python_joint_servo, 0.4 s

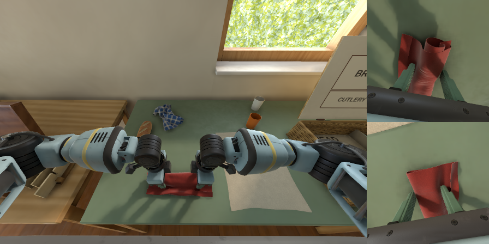R joints 92 29 -88 117 68 -85 -2, 382 -62 17, 0 9 -100, -100 1 0, 54. L joints 98 32 -95 119 70 -80 -2, 383 82 16, 0 -9 -100, 100 0 0, 54. Torso joints 420. Base. Head 0 45. Camera 188 0 531, 71 0 -70, 0 -100 0
right.servo_j([1.606, 0.508, -1.544, 2.039, 1.186, -1.482, -0.042])
right.gripper.move(0.054)
left.servo_j([1.703, 0.564, -1.653, 2.069, 1.224, -1.391, -0.035])
left.gripper.move(0.054)
torso.move(0.420)
base.move(0.000, 0.000, 0.000)
head.move(0.002, 0.782)

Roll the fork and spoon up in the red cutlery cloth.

right.gripper.move(0.048)
left.gripper.move(0.048)
head.move(0.002, 0.784)
